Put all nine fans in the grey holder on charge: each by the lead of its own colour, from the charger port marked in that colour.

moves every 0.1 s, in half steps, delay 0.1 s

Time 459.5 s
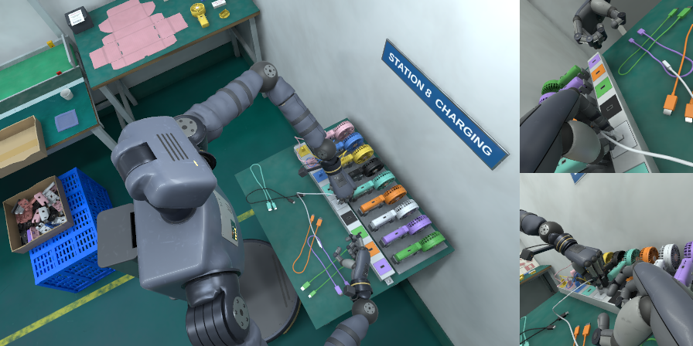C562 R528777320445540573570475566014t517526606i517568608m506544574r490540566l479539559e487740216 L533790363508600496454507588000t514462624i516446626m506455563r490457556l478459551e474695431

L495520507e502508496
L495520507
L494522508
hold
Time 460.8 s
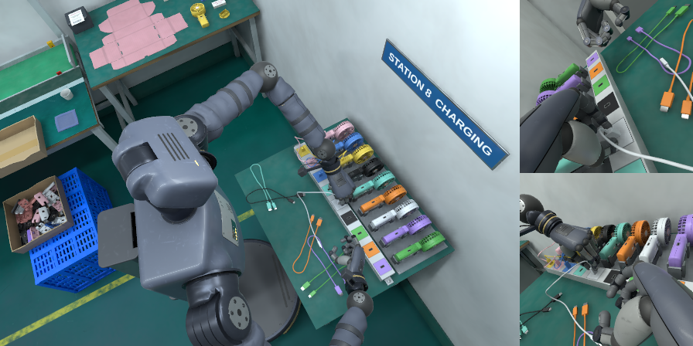C562 R524781321443554562575504566009t517530606i518565607m506543574r490540565l478539559e498728209 L532791364507600496454507588006t515468624i515438625m507456571r490459562l479461558e474695431

R487506501464504509500 L497452497500502500500i500500501m500500502r500500502l500500501
R485506500463502506500 L491438490498504499500t500499500i500501500m500500502r500500502
R482506501464500504500t500500501 L482430486495508496500i500502500r500500502e484460517
R484508502463500500500 L477436482489518489500e463492526
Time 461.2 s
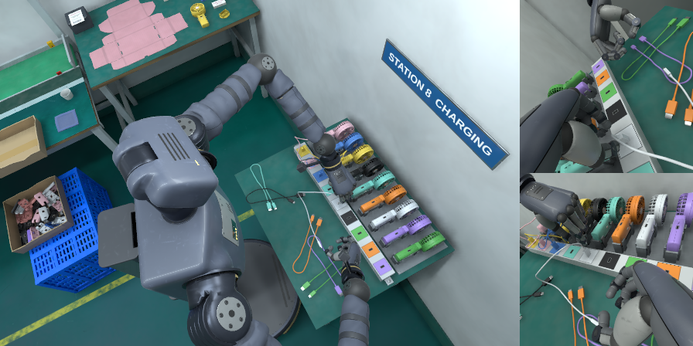C562 R521783321440565548576525560010t518529606i518565608m506543574r490540566l478539560e512714212 L531781364508600496455508589009t515470625i515436626m507456574r490459564l478461559e473688433

R483508504464500493500 L476448479485526483500
R485508505464498487500e522500531 L477460482484528482500
R485508505466498482500e519504532 L479466483484528482500
R486510503471500477500e513510531 L480470481484530482500
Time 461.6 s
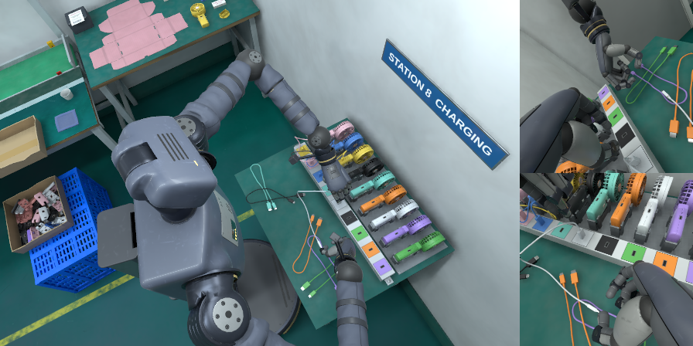C562 R517785320443578528577537552010t518529607i518565608m506543574r490540566l478539560e517713218 L526769359517597484472520594008t515469624i515437626m507456574r490459566l478461559e464690439

R486510503477500473500 L478472480484530482500
R487510501480502470500 L476474479482530482500
R486510503481502468500 L476476479482528482500
R486512503483504467500 L478476480484528482500
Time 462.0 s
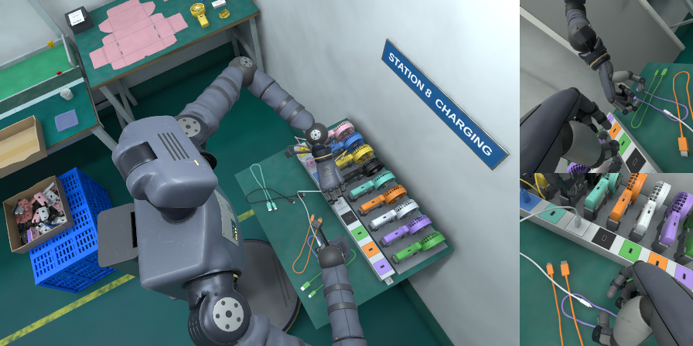C562 R515787320460591512584530545010t518529607i518565608m506543574r490540566l478539560e518716224 L522762354525591467497534594008t515469624i515437626m507456574r490459566l478461559e456699440

R488514504486504466500 L478474480484530480500
R488516502488506467500 L477472477482530480500
R489520500488506467500 L475468477484528482500
R490530502492506473500e490532535 L473464476485526485500e502506496
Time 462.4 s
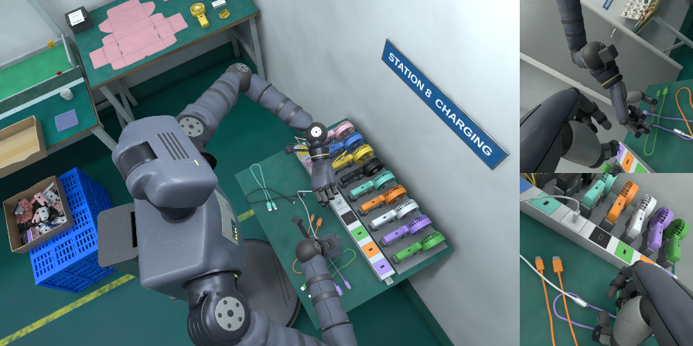C562 R513791320485599503591513539010t518529607i518565608m506543574r490540566l478539560e517723232 L517756349528582451523544587008t515469624i515437626m507456574r490459566l478461559e453704440

R492536503495504481500 L475464477486524486500e505500498
R496526500496502490500 L486476486492514492500
hold
L501500498500500500500
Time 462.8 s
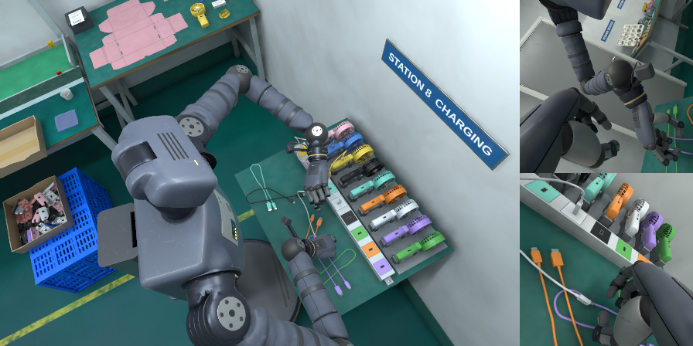C562 R512797321500600498593500536010t518529607i518565608m506543574r490540566l478539560e514729238 L512748344527574439541549577008t515469624i515437626m507456574r490459566l478461559e453705439

hold
hold
hold
R501518509506500502500t500502499i500498499
R501534518512498503500t500504498i501496498m500500498r500500498l501500499
